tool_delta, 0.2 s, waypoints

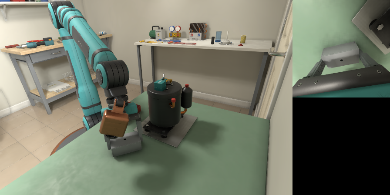R -97 378 421, 8 96 -28, 96 0 28, 95. Camera 407, -3 46 89, 100 7 0

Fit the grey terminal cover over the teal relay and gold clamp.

R465510370490501477494
